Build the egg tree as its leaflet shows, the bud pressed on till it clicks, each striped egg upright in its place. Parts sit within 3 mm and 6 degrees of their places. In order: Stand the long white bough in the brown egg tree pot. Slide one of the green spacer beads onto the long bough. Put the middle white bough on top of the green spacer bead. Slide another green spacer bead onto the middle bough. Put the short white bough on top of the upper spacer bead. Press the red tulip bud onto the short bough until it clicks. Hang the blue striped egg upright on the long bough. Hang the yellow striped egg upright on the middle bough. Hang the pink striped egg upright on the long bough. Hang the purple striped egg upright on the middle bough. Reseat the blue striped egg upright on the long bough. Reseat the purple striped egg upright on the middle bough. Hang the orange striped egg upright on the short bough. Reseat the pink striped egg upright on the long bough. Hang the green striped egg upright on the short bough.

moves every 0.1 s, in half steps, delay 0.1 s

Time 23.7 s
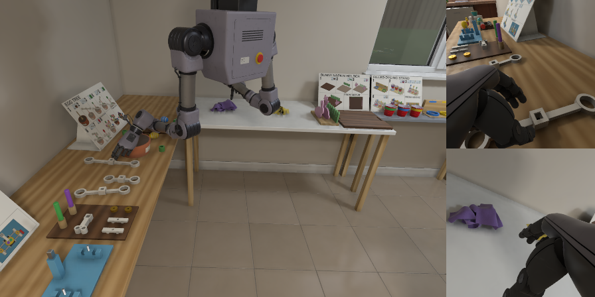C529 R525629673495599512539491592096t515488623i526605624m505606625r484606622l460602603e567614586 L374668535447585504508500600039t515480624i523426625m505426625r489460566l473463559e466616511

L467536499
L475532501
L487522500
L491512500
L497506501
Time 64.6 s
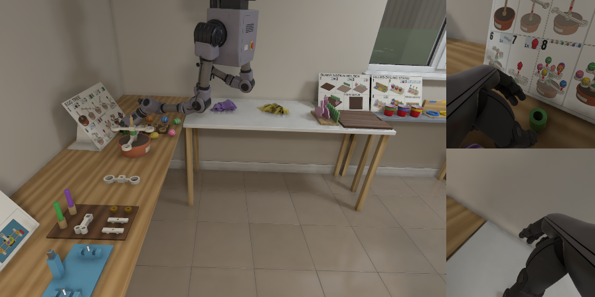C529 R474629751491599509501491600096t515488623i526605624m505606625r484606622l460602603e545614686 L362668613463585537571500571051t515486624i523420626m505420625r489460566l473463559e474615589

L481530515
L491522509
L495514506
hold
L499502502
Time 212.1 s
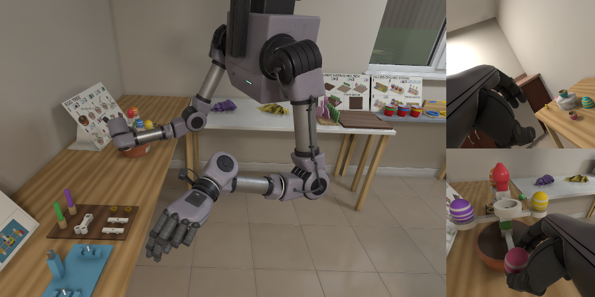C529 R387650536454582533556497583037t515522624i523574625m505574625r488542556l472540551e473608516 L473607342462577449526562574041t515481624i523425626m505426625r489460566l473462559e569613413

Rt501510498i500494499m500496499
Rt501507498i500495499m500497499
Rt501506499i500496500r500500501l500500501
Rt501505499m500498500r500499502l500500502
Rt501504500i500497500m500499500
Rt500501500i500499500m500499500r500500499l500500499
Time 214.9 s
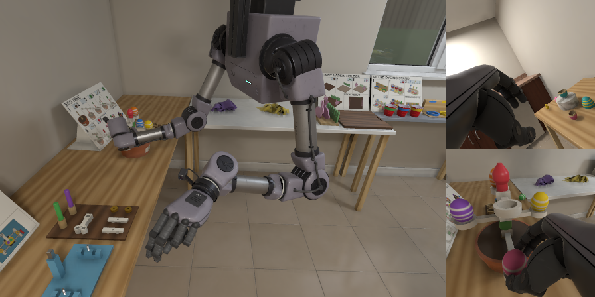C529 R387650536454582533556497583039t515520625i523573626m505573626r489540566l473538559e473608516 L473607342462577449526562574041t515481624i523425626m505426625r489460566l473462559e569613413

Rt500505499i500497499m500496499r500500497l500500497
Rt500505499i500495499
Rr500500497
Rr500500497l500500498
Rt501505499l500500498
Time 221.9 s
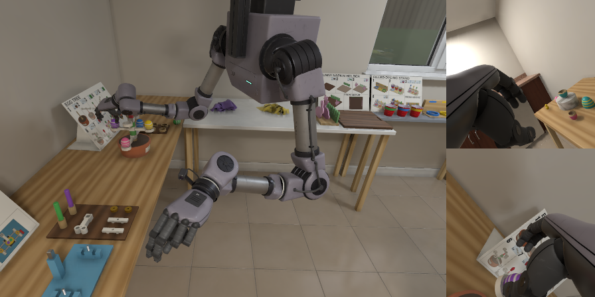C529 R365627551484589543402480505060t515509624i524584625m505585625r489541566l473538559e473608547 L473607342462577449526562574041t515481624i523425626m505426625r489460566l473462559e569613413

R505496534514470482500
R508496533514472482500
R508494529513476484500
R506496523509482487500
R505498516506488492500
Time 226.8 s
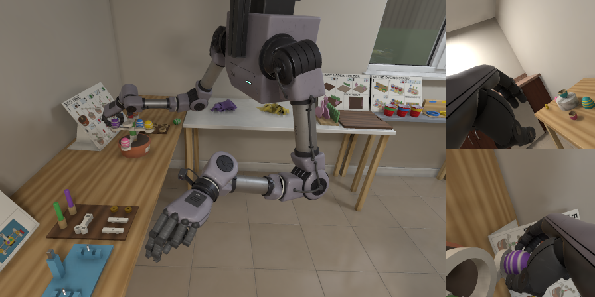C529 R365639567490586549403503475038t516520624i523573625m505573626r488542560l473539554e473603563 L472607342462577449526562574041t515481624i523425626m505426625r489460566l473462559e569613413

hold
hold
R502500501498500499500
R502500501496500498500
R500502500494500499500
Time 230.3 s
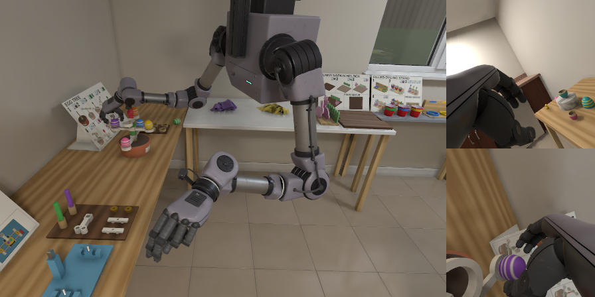C529 R366632563493590543403504474056t515512624i524582625m505582626r489540566l473538559e471601566 L472607342462577449526562574041t515481624i523425626m505426625r489460566l473462559e569613413

R541450442
R554458438504500502500
R571468440505500503500
R581478451505502503500
R590486472505502503500
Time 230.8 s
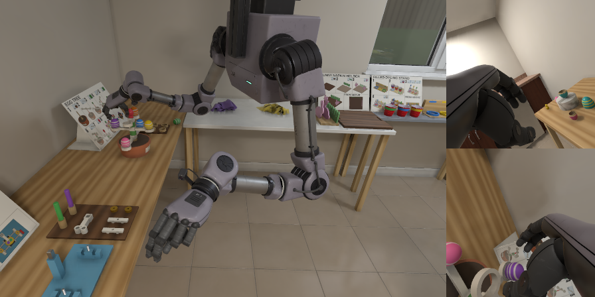C529 R380621548490589545403502474061t515509624i524585625m505585626r489540566l473538559e477606559 L472607342462577449526562574041t515481624i523425626m505426625r489460566l473462559e569613413

R594496496505500503500
R594508523505500503500
R585518545505500503500
R574522558505500503500
R562522558504500500500
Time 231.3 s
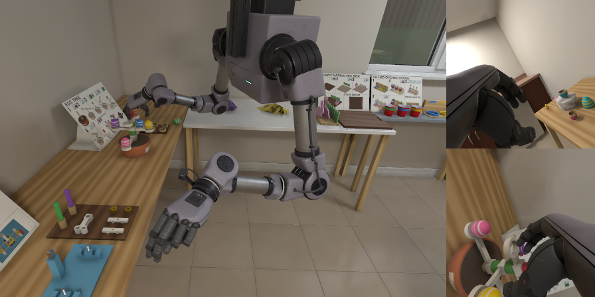C529 R404621552487586550403500475061t515509624i524585625m505585626r489540566l473538559e498608567 L473607342462577449526562574041t515481624i523425626m505426625r489460566l473462559e569613413

R542518546
R526514533502500501500
R512508517
hold
hold
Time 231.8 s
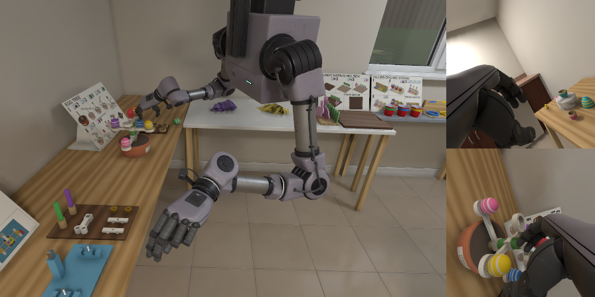C529 R412625561486585552403500475061t515509624i524585625m505585626r489540566l473538559e507591591 L473607342462577449526562574041t515481624i523425626m505426625r489460566l473462559e569613413

hold
R497514501t500501500i500498500m500499500
R496528500
R494540504
R493546510
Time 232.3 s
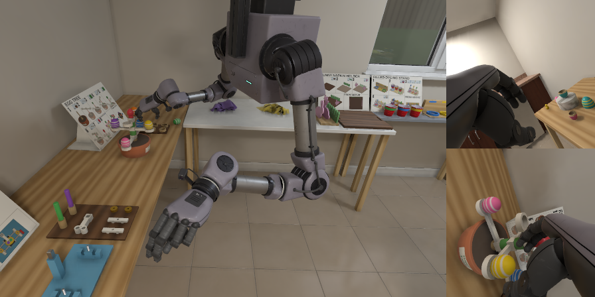C529 R411629561486585551403500475059t515510624i524583625m505584626r489540566l473538559e508594589 L473607342462577449526562574041t515481624i523425626m505426625r489460566l473462559e569613413

R495542515
R496534516
R496522512
R498514508
R498506504
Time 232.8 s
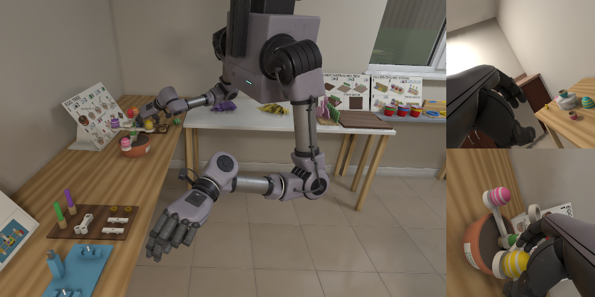C529 R410638565487585552403500475058t515510624i524583625m505584626r489540566l473538559e510596586 L473607342462577449526562574041t515481624i523425626m505426625r489460566l473462559e569613413

hold
R500500500
hold
Rt500502500i500498500m500498500
Rt500505500i500495500m500495500
Rm500495500
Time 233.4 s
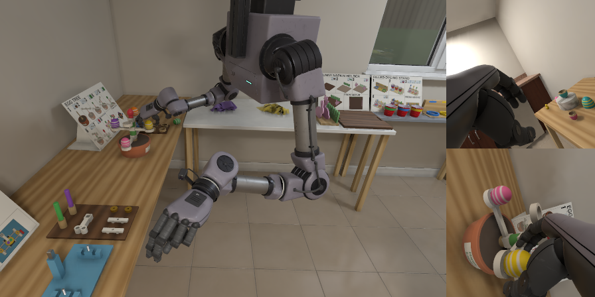C529 R410638565486585552403500475057t515511624i524582625m505583626r489540566l473538559e510596586 L473607342462577449526562574041t515481624i523425626m505426625r489460566l473462559e569613413

Rt500504500i500495500m500495500
Rt500504500i500495500m500494500
Rt500504500i500495500m500494500
Rt500504500i500495500m500494500
Rt500504500i500495500m500500499
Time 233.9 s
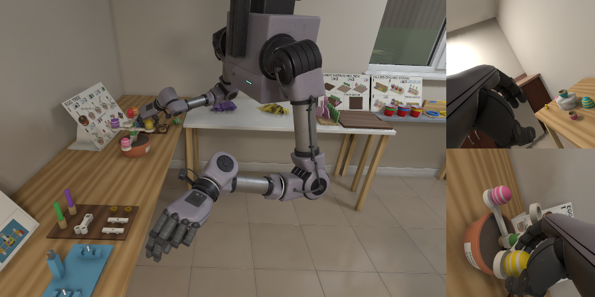C529 R410638565486585552403500475042t515518624i523574625m505575626r489540566l473538559e510596586 L472607342462577449526562574041t515481624i523425626m505426625r489460566l473462559e569613413

Rt500504500i500495500
Rt500504500i500500499
Rt500503500i500498500m500497500
Rt501505499i500496499m500495500r500500497l500500498
Rt501504499
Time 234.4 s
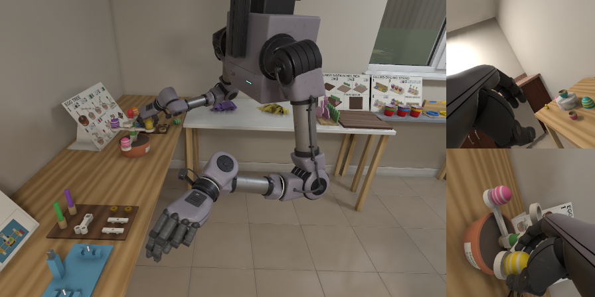C529 R410638565486585552403500475038t515521625i523573625m505575625r489540566l473538559e510596586 L473607342462577449526562574041t515481624i523425626m505426625r489460566l473462559e569613413

Ri500495499r500500497l500500497
Rr500500497
Rr500501498l500501498
Ri500497500
R500500500498500499500l500501499
R499500502495500497500
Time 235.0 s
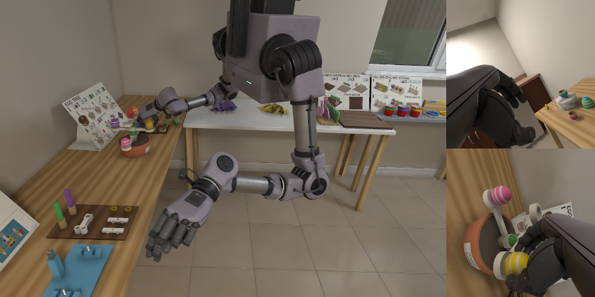C529 R410638565486585551403500475037t515521624i523572625m505573625r488541561l473538555e510596586 L472607342462577449526562574041t515481624i523425626m505426625r489460566l473462559e569613413

R499500502490500493500
R499500502487500491500
R499500502485502490500
R498500504484500492500
R498500504486500493500
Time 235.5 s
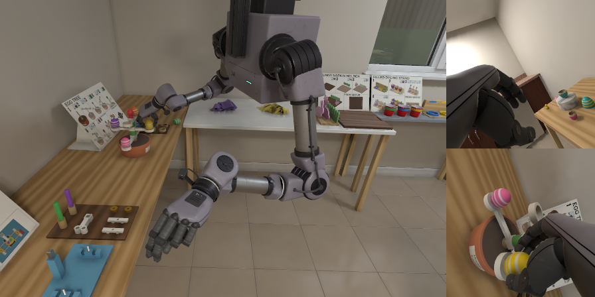C529 R409638565492590542403503475037t515521624i523571626m505573625r488541561l473539555e506589594 L472607342462577449526562574041t515481624i523425626m505426625r489460566l473462559e569613413

hold
hold
hold
hold
Rt500506499i500497499m500496499
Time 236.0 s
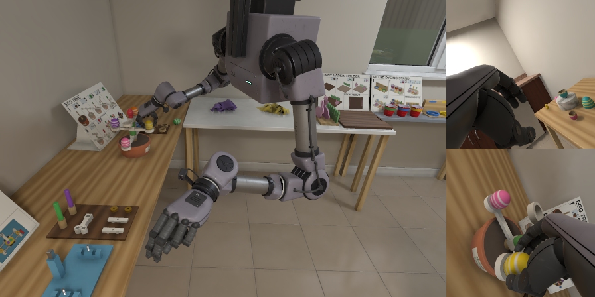C529 R409638565494592538403504474037t515520624i523571626m505573625r488541561l473539555e502582599 L472607342462577449526562574041t515481624i523425626m505426625r489460566l473462559e569613413

Rt500508499i500496499m500495499r500500498l500500499
R500498500498502499500l500501498
R500494500498504499500r500501497
R499492502496510498500l500501498
R497494501494516499500r500501498
R497496501491524500500
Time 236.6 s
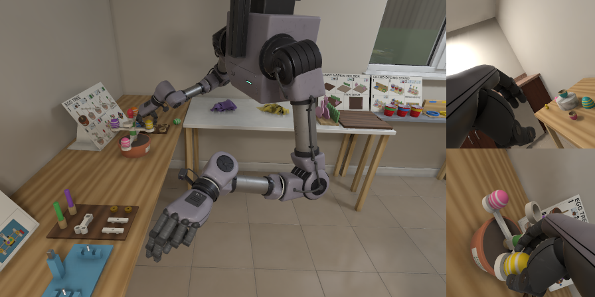C529 R409638565496593537403505478036t515521624i523571625m505573626r488542558l472540553e501581600 L473607342462577449526562574041t515481624i523425626m505426625r489460566l473462559e569613413

R497498501489530499500
R496498503489534499500
R496498503491534500500
R499500502490532502500
R499500502490530502500
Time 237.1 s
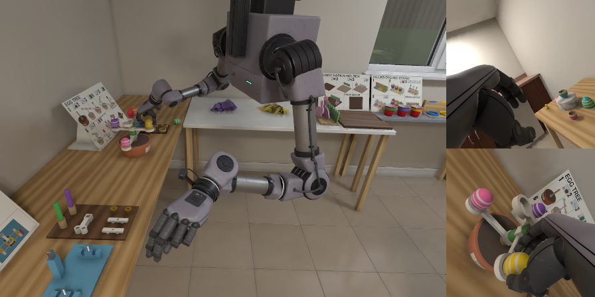C529 R409637565505596527400504505036t515521624i523571625m505573626r488542557l472540552e500586596 L472607342462577449526562574041t515481624i523425626m505426625r489460566l473462559e569613413

R498498504492528503500
R498500504495522502500
R499500502497512501500
hold
hold
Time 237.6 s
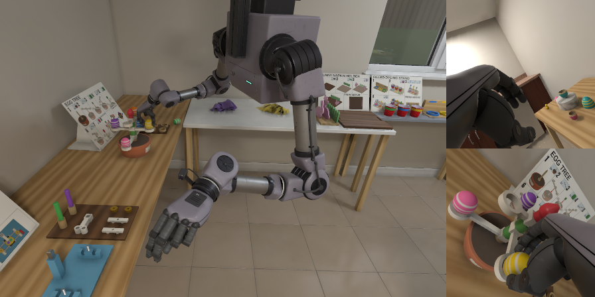C529 R408637566509598519403504526036t515521624i523571625m505573626r488542557l472540552e499590592 L473607342462577449526562574041t515481624i523425626m505426625r489460566l473462559e569613413

hold
R501500498505498503500
R499500497509500505500
R500504496
R501504498504500502500
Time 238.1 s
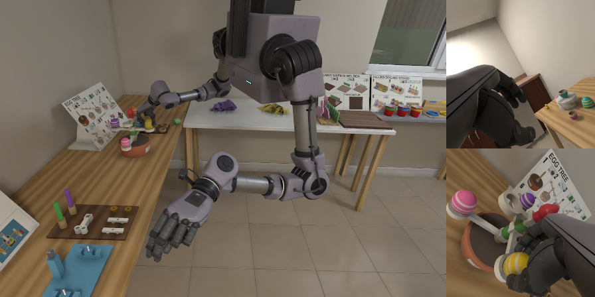C529 R408637565507597523403501526036t515521624i523571625m505573626r488542557l472540552e500593589 L473607342462577449526562574041t515481624i523425626m505426625r489460566l473462559e569613413

hold
R500504500
hold
R500502500
hold
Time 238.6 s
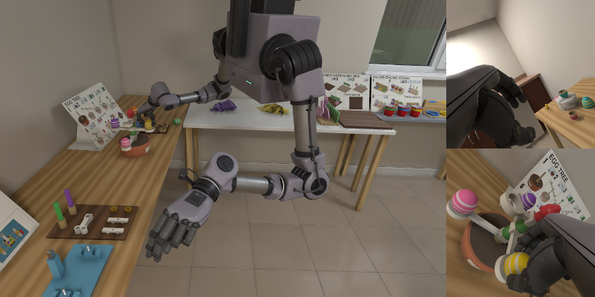C529 R408638565506597524403500526036t515521624i523571625m505573626r488542557l472540552e501595587 L472607342462577449526562574041t515481624i523425626m505426625r489460566l473462559e569613413

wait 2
Rt501505499i500498500
Rm500496499r500500501
Rt500503500i500499500m500497499l500500501
Rt500501500m500499500l500500501
Rt499500500i500500499m500501500r500500499l500500499
Ri500501500r500500499l500500499
Rt500499500i500501500m500501500
Ri500501500m500501500
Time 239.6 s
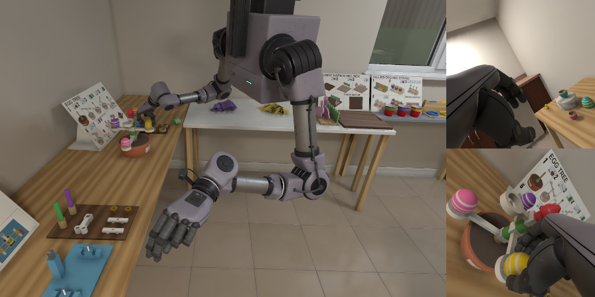C529 R408638565506597524403500526039t514520624i523572625m505575626r488542557l472540552e501595587 L473607342462577449526562574041t515481624i523425626m505426625r489460566l473462559e569613413

Rt500497500i500503500m500503500
Rt500494500i501508500m500506500r500499503l500499502
Rt500493500i501509500m500507500r500499505l500499504
Rm500504500r500498506l501498505
Rr500499505l500499504
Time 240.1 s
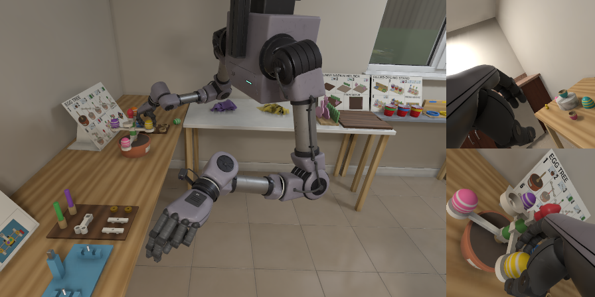C529 R408638565506597524403500526053t515513625i524580625m505581626r488541560l473539555e501595587 L473607342462577449526562574041t515481624i523425626m505426625r489460566l473462559e569613413

Rr500499504l500499503
Rr500500503l500500502
hold
Rr500500501l500500501
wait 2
R501492498
R499482497
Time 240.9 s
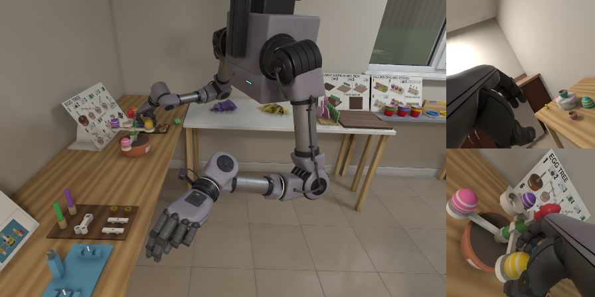C529 R408638565506597524403500526055t515511625i524582625m505582626r489540566l473538559e501595587 L473607342462577449526562574041t515481624i523425626m505426625r489460566l473462559e569613413

R498468495
R497456496502500501500t500499500i500502500m500502499
R504454511509502500500t500497500i500503500m500503499
R512462529515506501500m500503500
R519486555523508503500
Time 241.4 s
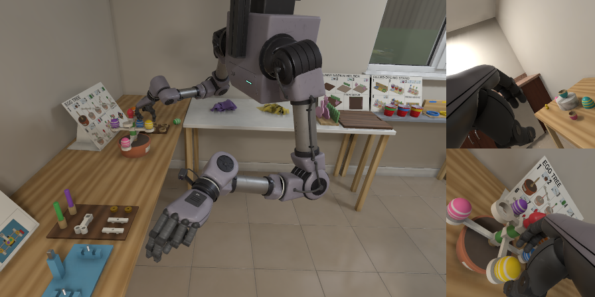C529 R408629565506596526403499526058t514511625i524583625m505583625r489540566l473538559e498590592 L472607342462577449526562574041t515481624i523425626m505426625r489460566l473462559e569613413

R524506577530510502500
R527526592531510500500
R525536596529510501500
R523544597525510499500
R521550596521510497500
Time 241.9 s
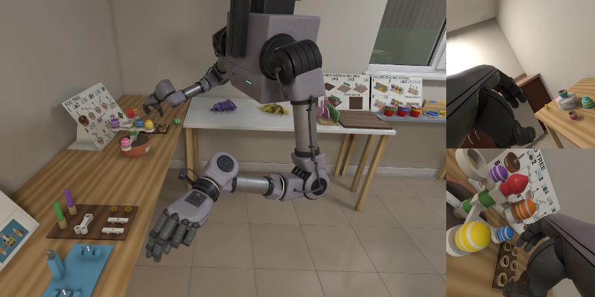C529 R414631586508587548406490533061t514509625i524585625m505585625r489540566l473538559e501579601 L473607342462577449526562574041t515481624i523425626m505426625r489460566l473462559e569613413

R519556595515512497500
R516558596513512497500
R516556596508514497500
R516556596505516498500
R517552598504518502500
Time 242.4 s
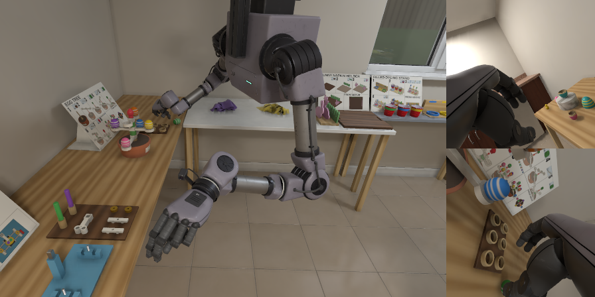C529 R419645612516580558410488542061t514509625i524585625m505585625r489540566l473538559e504577603 L473607342462577449526562574041t515481624i523425626m505426625r489460566l473462559e569613413

R520550598503520504500
R521546600503522508500
R521540600502522510500
R520530598504522511500
R519524590504520511500
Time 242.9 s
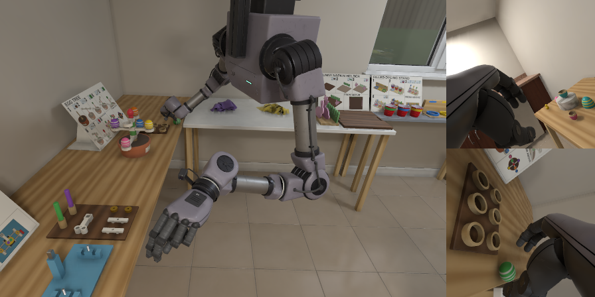C529 R424657636524579557419484556061t514509625i524585625m505585625r489540566l473538559e503580600 L473607342462577449526562574041t515481624i523425626m505426625r489460566l473462559e569613413

R514516570504516511500
R510508547503512508500
R505504525502506505500
hold
R500500500
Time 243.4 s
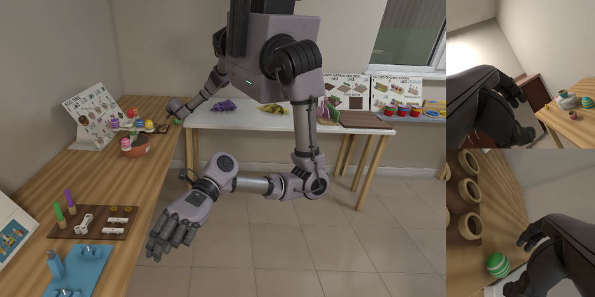C529 R428662655526580555430477567061t514509625i524585625m505585625r489540566l473538559e500583598 L472607342462577449526562574041t515481624i523425626m505426625r489460566l473462559e569613413

hold
hold
hold
R497512505
R495526509
R495538513
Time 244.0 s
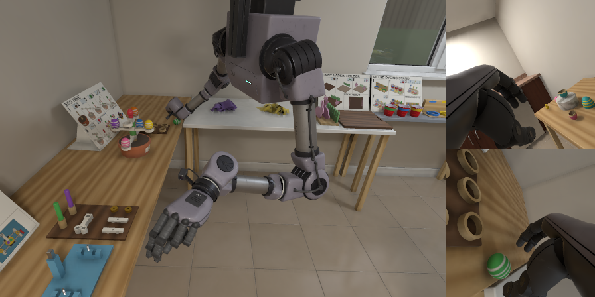C529 R428664656525579555430476567061t514509625i524585625m505585625r489540566l473538559e500584597 L473607342462577449526562574041t515481624i523425626m505426625r489460566l473462559e569613413

R500542518
R503540520
R507532517
R506520514
R504514509
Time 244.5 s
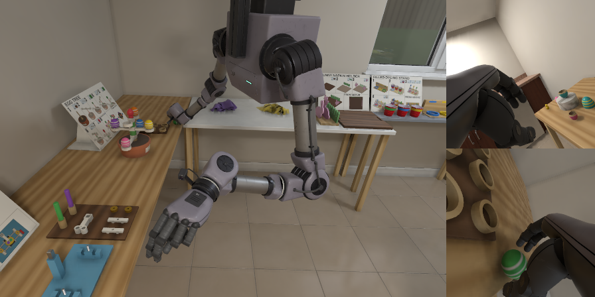C529 R429673661526579555430476567061t514509625i524585625m505585625r489540566l473538559e494592589 L473607342462577449526562574041t515481624i523425626m505426625r489460566l473462559e569613413

hold
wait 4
Rt501502500i500498500m500498500
Rt501505500i499495500m500495500
Rm500495500
Rt500505500i500495500m500495500
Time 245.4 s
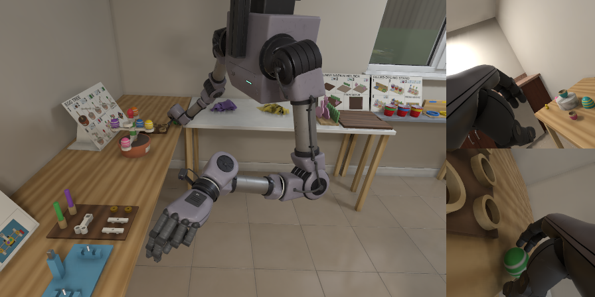C529 R429674661525580555430476567057t515511625i524582625m505583626r489540566l473538559e493593587 L473607342462577449526562574041t515481624i523425626m505426625r489460566l473462559e569613413

Rt500504500i500495500m500495500
Rt500504500i500495500m500495500
Rt500504500i500495500m500495500
Rt500504500i500495500m500494500
Rt500504500i500495500m500494500
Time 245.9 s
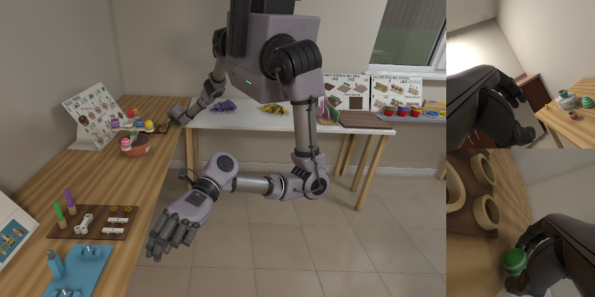C529 R429674661525580555430476567043t515517625i523575625m505575626r489540566l473538559e493593587 L473607342462577449526562574041t515481624i523425626m505426625r489460566l473462559e569613413

Rt499500500i500495500m500499500
Rt500504499i500499500m500498499
Rt501510498i500498499m500496498r500500498l500500498
Rt501516497i500496499m500493498r500500497
Ri500494499m500493498r500500497l500500497
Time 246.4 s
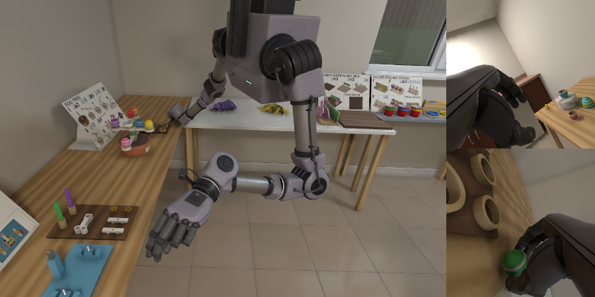C529 R429674661525580555430476567038t515519624i523572625m505572625r489540566l473538559e493593587 L473607342462577449526562574041t515481624i523425626m505426625r489460566l473462559e569613413

Rt501515498i499493499m500492498r500500497
Rr500500497l500500498
Rr500500497l500500498
hold
Rr500501497l500501498
